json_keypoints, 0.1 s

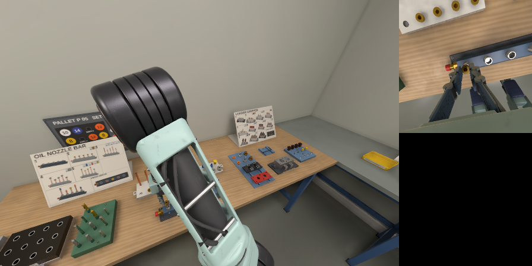R 398 120 102, 1 0 -100, 0 -100 0, 19. Base. Camera 2 102 741, 77 -31 -55, -37 -93 0
{"arm": {"points": [396.9, 119.6, 222.3, 397.6, 139.4, 102.4, 397.7, 100.5, 102.2]}, "base": [0.0, 0.0, 0.000]}

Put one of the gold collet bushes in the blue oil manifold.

{"arm": {"points": [395.0, 118.9, 221.0, 395.2, 128.8, 101.0, 395.3, 108.8, 101.0]}, "base": [-0.1, -0.1, 0.000]}
